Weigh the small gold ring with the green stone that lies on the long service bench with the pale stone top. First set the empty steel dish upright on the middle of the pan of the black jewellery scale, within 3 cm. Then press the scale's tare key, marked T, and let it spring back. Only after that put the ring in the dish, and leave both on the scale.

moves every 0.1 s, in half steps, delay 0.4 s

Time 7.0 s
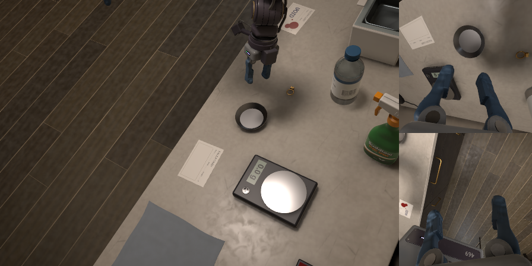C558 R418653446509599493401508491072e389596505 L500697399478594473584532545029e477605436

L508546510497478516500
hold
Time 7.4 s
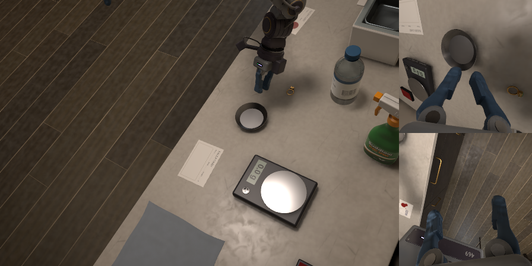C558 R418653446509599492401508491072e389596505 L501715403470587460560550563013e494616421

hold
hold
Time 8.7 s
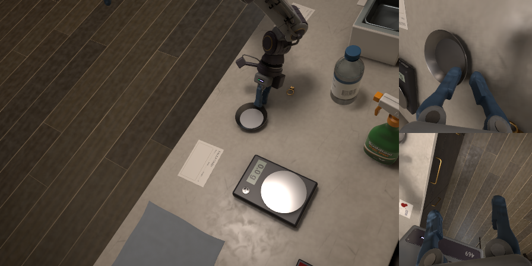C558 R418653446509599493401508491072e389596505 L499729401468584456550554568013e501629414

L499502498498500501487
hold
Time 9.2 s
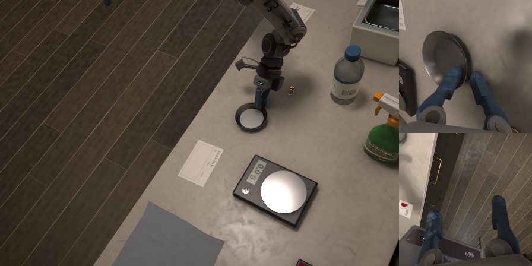C558 R419653446509599493401508491072e389596505 L498730401468584457550554568013e501630414

L500484500
L500466500
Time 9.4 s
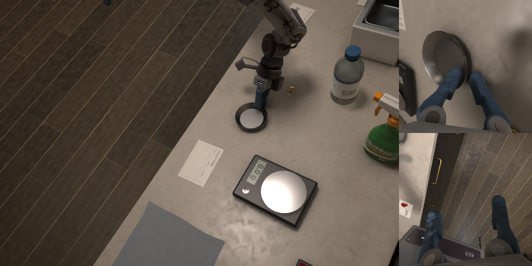C558 R418653446509599493401508491072e389596505 L498730401468584456550554568008e501630413

L500444500
L500434500
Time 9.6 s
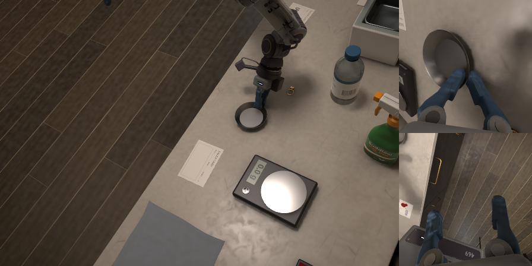C558 R418653446509599493401508491072e389596505 L498731400468584456550555567002e501630413

L500436500
L500448500
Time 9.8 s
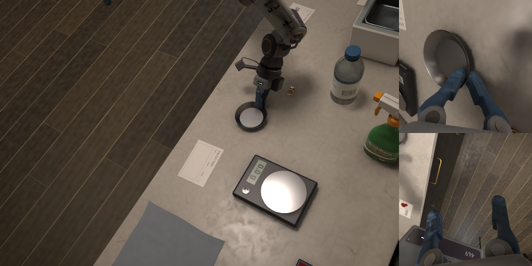C558 R418653446509599493401508491072e389596505 L498730401468584456550555567002e501630414

L500466500
hold
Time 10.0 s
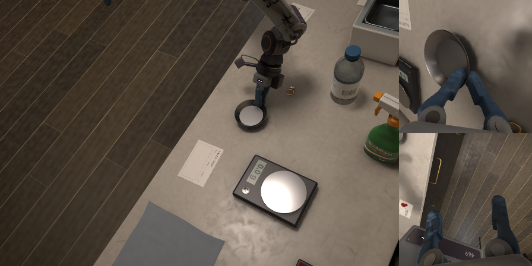C558 R418653446509599493401508491072e389596505 L498726401468584456550555567001e500626415

hold
hold
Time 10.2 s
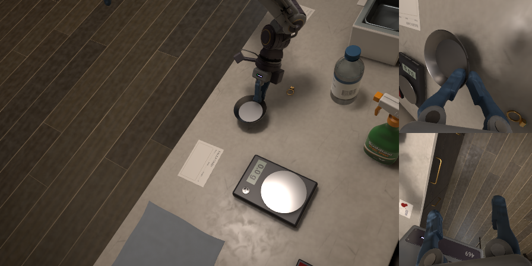C558 R418653446509599493401508491072e389596505 L498721401468584456550555567001e498621418

hold
L505494471502492499500
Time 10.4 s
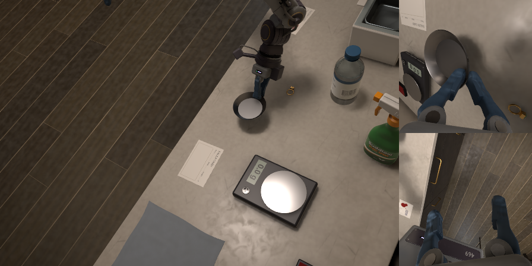C558 R418653446509599493401508491072e389596505 L498718401468584456550555567001e497618419

L512490439502482499500
L518484401502472499500
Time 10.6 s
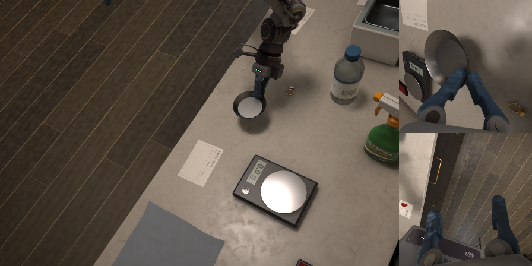C558 R418653446509599493401508491072e389596505 L499717401468584456550555567001e497617420

L524482374501464497500
L528484356499458498500
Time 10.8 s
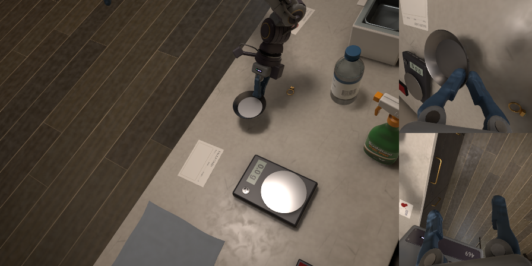C558 R418653446509599493401508491072e389596505 L499717401468584456550555568001e497617420

L528486348499454498500
L529490343497454499500
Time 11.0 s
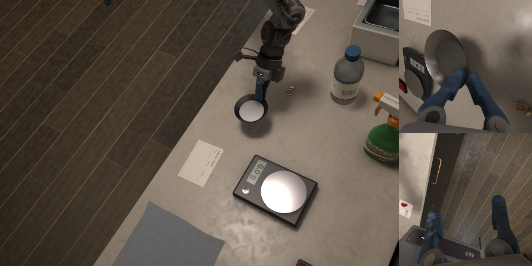C558 R418653446509599493401508491072e389596505 L499716396470584455546554570001e495617420

L529492343496452499500
L530496343494454500500
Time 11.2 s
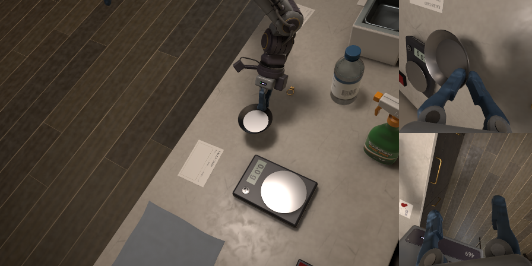C558 R418653446509599492401508491072e389596505 L501715386475585453540553575001e491617421

L529500352492454501500
L523520379492464501500
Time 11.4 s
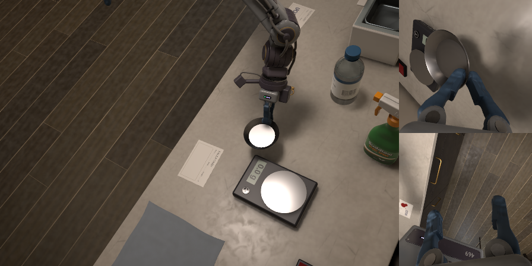C558 R418653446509599492401508491072e389596505 L504714374481585451531553579001e489618420

L518538414492474501500
L512548452494484500500
